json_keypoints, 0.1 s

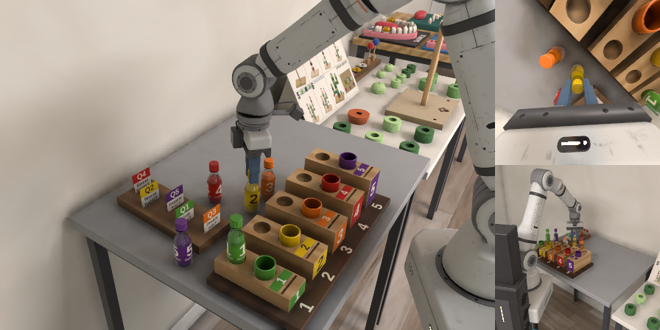R 503 -178 886, 0 0 -100, -28 96 -1, 21. Base. Camera 471 610 1417, 5 -84 -54, -100 -6 1
{"arm": {"points": [502.7, -177.8, 1006.0, 508.8, -198.0, 886.1, 497.2, -158.7, 885.9]}, "base": [0.0, 0.0, 0.000]}

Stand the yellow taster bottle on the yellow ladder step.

{"arm": {"points": [500.3, -167.9, 1045.1, 506.8, -185.4, 925.2, 494.6, -151.4, 925.0]}}
